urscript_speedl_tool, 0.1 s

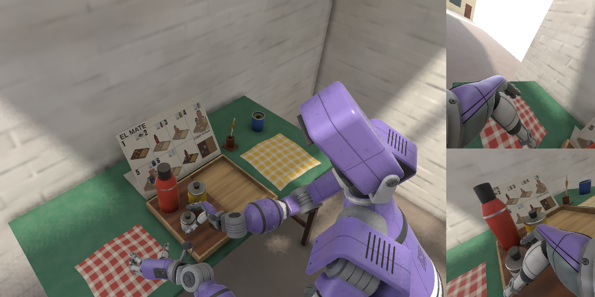R -126 1074 762, -81 59 -3, -3 0 100, 96, tips 15 -9 124, 21 101 126, 4 103 126, -13 103 122. L -229 982 574, -31 50 81, 93 -1 36, 95, tips 15 8 124, 21 -102 126, 4 -102 126, -12 -102 122. Base. Camera 1154, 0 68 73, 100 0 0

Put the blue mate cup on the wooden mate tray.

speedl(in_tool([0.029, -0.002, -0.081, 0.00, 0.00, 0.00]), a=5) # right
rq_move(1) # right
set_thumb([0.000, 0.000, 0.000]) # right
set_index([0.000, 0.000, 0.000]) # right
set_middle([0.000, 0.000, 0.000]) # right
set_ring([0.000, 0.000, 0.000]) # right
speedl(in_tool([0.000, 0.000, 0.000, 0.00, 0.00, 0.00]), a=5) # left
rq_move(2) # left
set_thumb([0.000, 0.000, 0.000]) # left
set_index([0.000, 0.000, 0.000]) # left
set_middle([0.000, 0.000, 0.000]) # left
set_ring([0.000, 0.000, 0.000]) # left
set_base([0.000, 0.000, 0.00])
